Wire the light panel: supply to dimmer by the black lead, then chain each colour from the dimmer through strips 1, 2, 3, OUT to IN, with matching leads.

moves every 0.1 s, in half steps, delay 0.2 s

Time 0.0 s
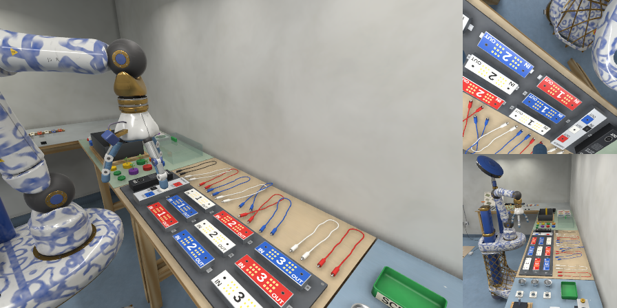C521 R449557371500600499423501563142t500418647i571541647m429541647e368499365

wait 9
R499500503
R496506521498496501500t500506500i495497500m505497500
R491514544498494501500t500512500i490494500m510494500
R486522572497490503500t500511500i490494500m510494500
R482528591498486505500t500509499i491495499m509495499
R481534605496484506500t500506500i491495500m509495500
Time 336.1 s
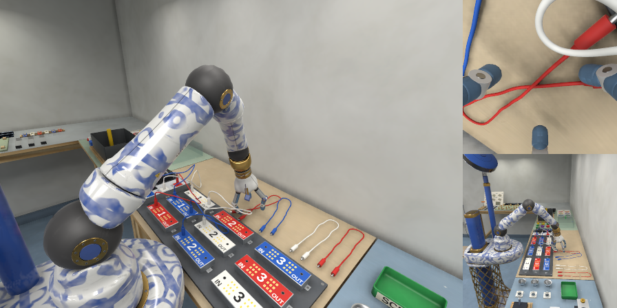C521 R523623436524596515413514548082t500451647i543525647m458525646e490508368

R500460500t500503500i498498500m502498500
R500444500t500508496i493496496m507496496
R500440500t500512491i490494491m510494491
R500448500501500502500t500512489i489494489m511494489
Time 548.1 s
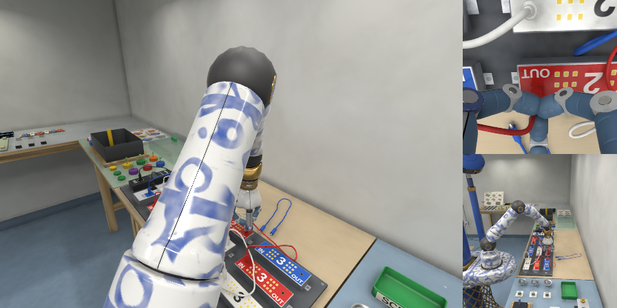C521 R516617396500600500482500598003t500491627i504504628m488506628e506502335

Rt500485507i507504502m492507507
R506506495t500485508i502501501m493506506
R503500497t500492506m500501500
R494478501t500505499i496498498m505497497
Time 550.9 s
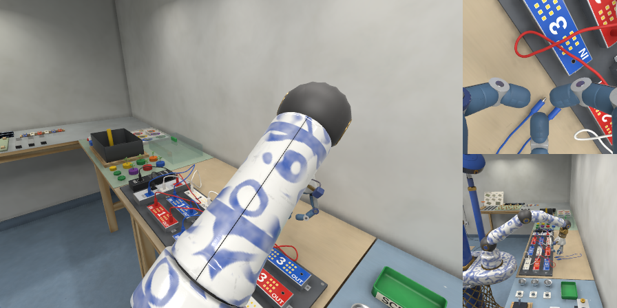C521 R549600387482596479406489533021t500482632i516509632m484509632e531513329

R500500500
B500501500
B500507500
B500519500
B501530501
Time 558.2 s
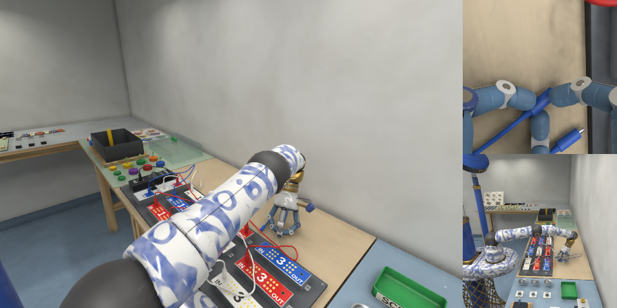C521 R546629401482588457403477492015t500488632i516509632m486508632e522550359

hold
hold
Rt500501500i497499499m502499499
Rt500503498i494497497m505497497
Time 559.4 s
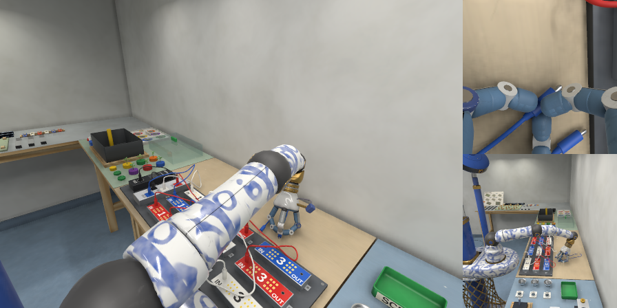C521 R546629401483589457403477493008t500489631i508505627m488509631e522549359

Rt500506496m506491494
hold
R497506499t500505497i504502506m505491495
R497496499m504491495
R497484499
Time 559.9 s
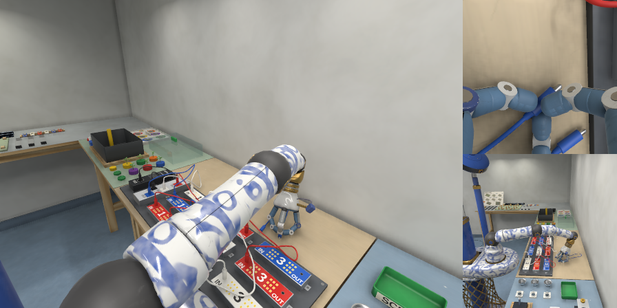C521 R546629401482589457403477493008t500488631i509505627m488508631e522549359

R497474499
R500470500t500504496m504495496
R500470500t500504497m503496497
R500478500i501500500
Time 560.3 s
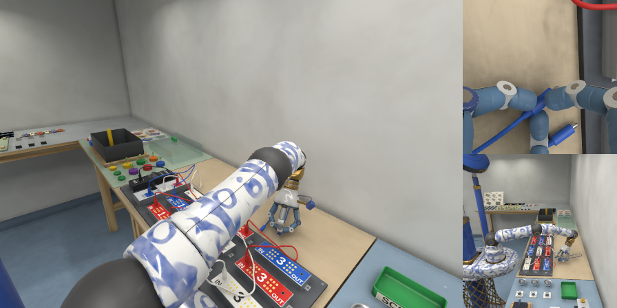C521 R546624401482588457403476492011t500488632i512507632m487507632e522547358

hold
Rm504496497
hold
hold
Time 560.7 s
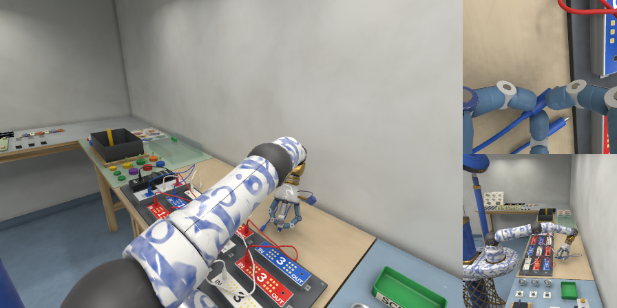C521 R546622401482588457403476492012t500488632i513507632m487507632e522545358

R497482499505500496500
R490458498514502492500
R485424496526504484500
R480400494535506480500t500505497i499499500m505495496
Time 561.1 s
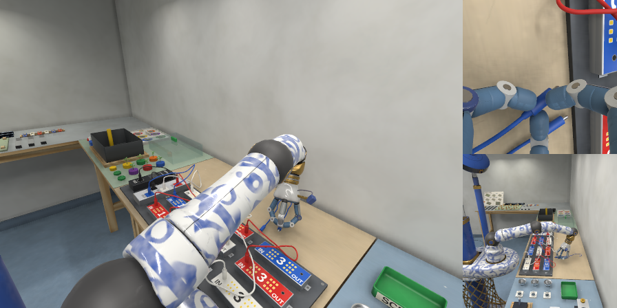C521 R545616401485592463402481492012t500488632i513507632m487507632e522537355

R473382493540506477500t500505496
R469374490544506476500
R469372490546508475500
R471372489546508475500
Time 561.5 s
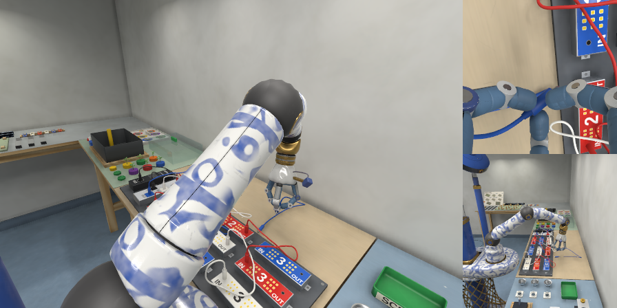C521 R541596401499599488400498492012t500488632i513507632m487507632e515505337

R470374492547506477500t500504497i501499500m503496497
R468376492547506477500
R467376491547508477500t500503498i501500500
R467378491546506479500t500504497
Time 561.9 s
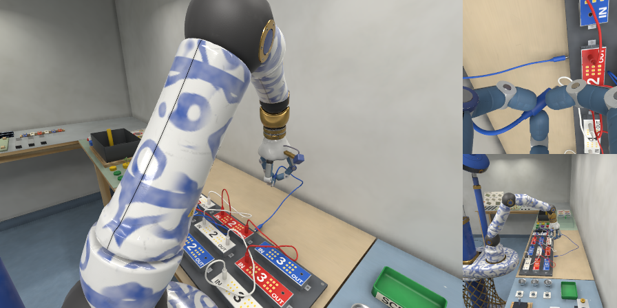C521 R534566400519595525402519501012t500488632i513507632m487507632e495484315

R471374493544504480500
R476374495536504484500
R484384498524504489500
R496394502i499500500m504496497
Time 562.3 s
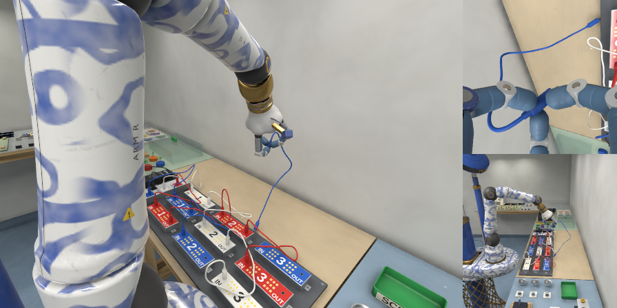C521 R529543399531582548405530511012t500488632i513507632m487507632e471477299

R503416503t500505497i499499500
R508438503500498500500i498499499m505495496
R512454503t500505496
R519462507
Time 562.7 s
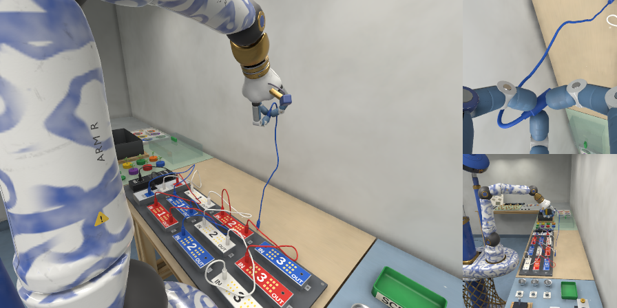C521 R529525400533579552406531513012t500488632i513507632m487507632e467477297

R526470510i499499500
R534480513
R540488515
R542496514t500503497i501501501m503496497
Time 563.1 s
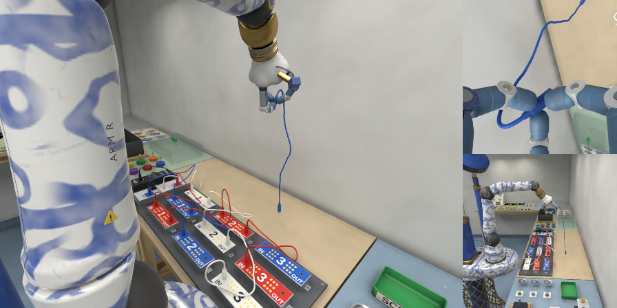C521 R534518401533579552406531512011t500488632i512507631m487507632e472477299

R542502514t500503498
R539510513
R534520513t500504497i501500501
R526530510502502499500
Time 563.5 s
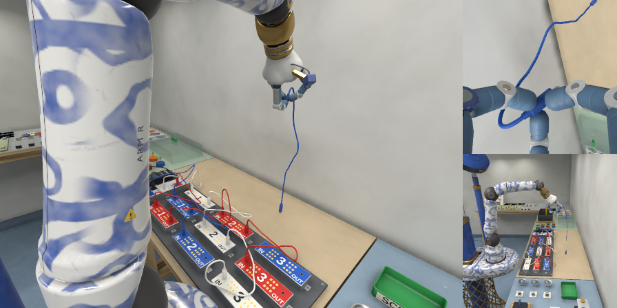C521 R542519404533579551406531512012t500488632i512507631m487507632e479478303

R518538505500506500500
R510542502500508500500
R499558498499518498500
R489578494498530496500
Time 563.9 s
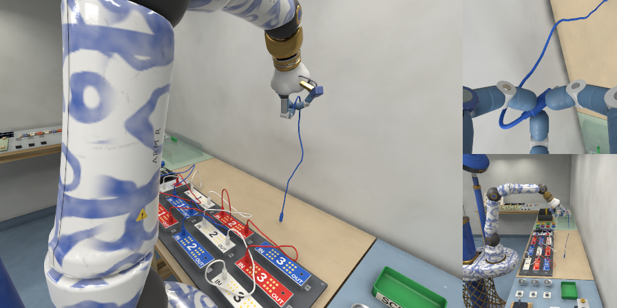C521 R546526406534579550406531515012t500488632i513507632m487507632e483479305

R475586487495542498500m504496497
R463586482492552501500t500505497i500499500
R456580476492558501500i499499500m505495496
R453576473491560500500
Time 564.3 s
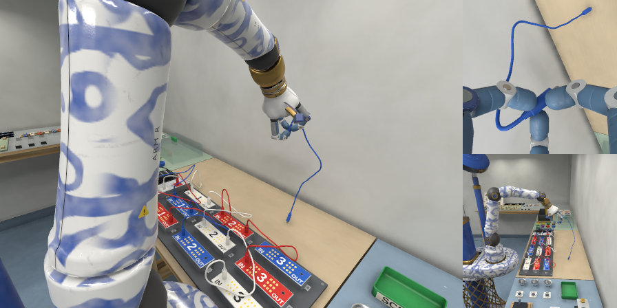C521 R541545403549580534416532544012t500488632i513507632m487507632e481479307

R453574473492560497500
R454574475495558494500
R454574475497558488500
R451576474498558486500
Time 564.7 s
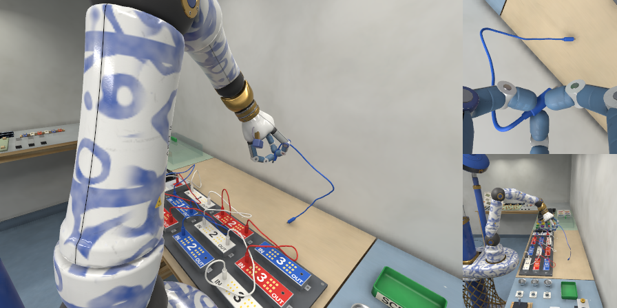C521 R533559397559580511438536569011t500488632i512507632m487507632e483481315

R442574469500552485500
R431574459500544485500
R418568449500534489500
R408562443498526496500e488514532
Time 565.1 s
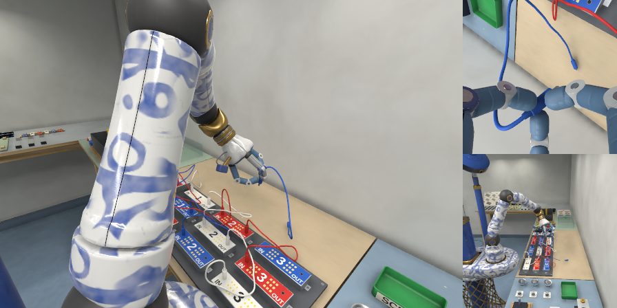C521 R519576389568572486474541587011t500488632i512507632m487507632e484486328

R402558439500520500500e486512526
R400560438498518501500
R404562442497516499500
R409570444497514499500
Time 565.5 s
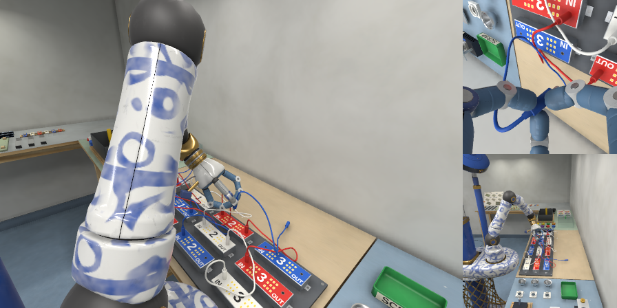C521 R501587378567571478485541590011t500488632i512507632m487507632e480489335

R429580455498512501500
R454590470
R478582486
R491562495
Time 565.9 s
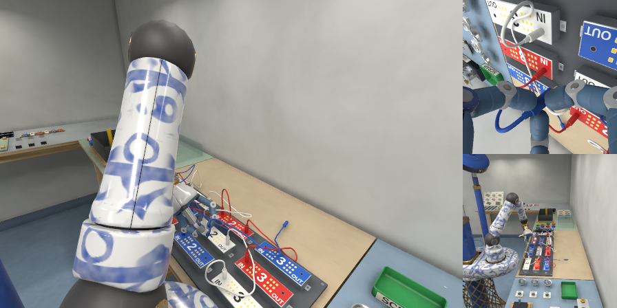C521 R486606369566570472493543590011t500488632i512507632m487507632e476496346

R499534498
R500514500i501500501m504495497
Rt500504497
Rt500503498i501501501m503496498
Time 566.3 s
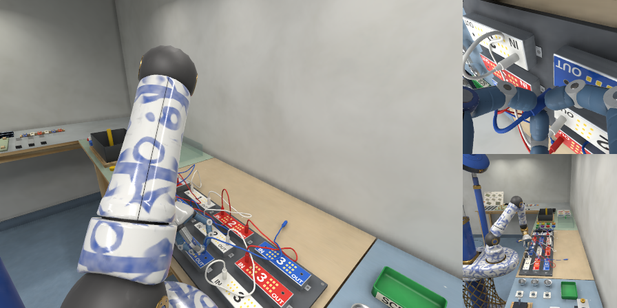C521 R486612368566570472492543590011t500488632i512507632m487507632e475501352

Rm503496497
R502506499504494500500t500504497
R503514501506484499500
R503516503506484499500
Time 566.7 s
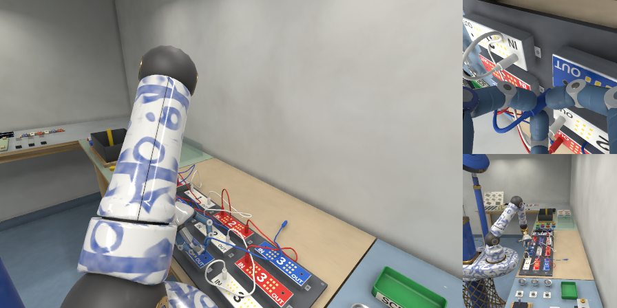C521 R486613369566571474491542591012t500488632i513507632m487507632e475501352

R503512503
R507508501
R509506500
R507506501
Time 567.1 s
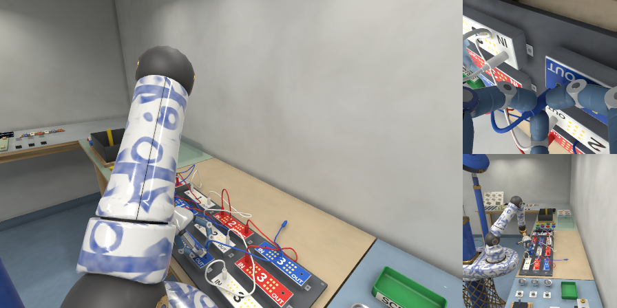C521 R487616369568571481485539591012t500488632i513508632m487507632e474501352

R505506502
R503506503500500504500
R503508501501500506500i499500500m504495497
R500508500503500512500m505495496
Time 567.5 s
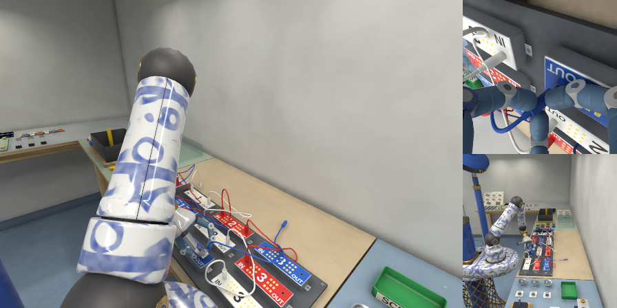C521 R488616369567572481484539591011t500488632i512506631m487507632e475501352

R498508501505500515500t500505496
R500506500504500514500i502501501
Ri502501502
R498502501m506497497
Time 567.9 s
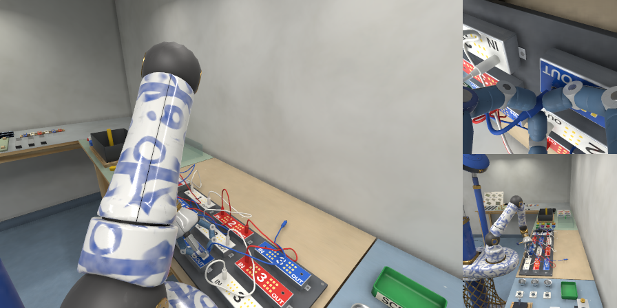C521 R487618369560578482481535592011t500487632i510506630m486506631e478499350

hold
hold
R495502502500500504500
R490502502501500506500t500507495i500499500m508495495
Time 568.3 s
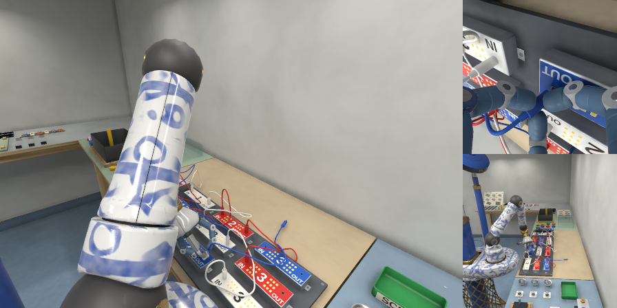C521 R487618369560578483481535592011t500487632i511506631m486506631e478499349

R488502503501500508500t500508495
R488504503501500508500i494497495m509495495
Rt500507495m508496495
R498506501
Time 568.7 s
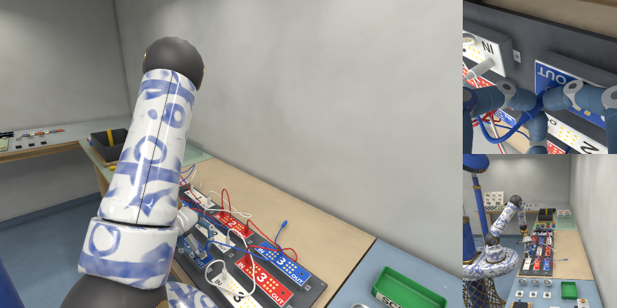C521 R485618370556581483479534592010t500488632i510505630m486506631e479498348

R500506500
R500506500i501501501m507494496
R500506500
hold
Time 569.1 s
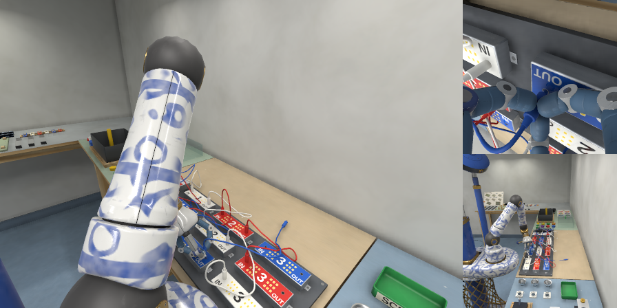C521 R485618370555582483479533592007t500488631i506503627m487508631e479498348

Ri499500500
hold
hold
Ri501500501
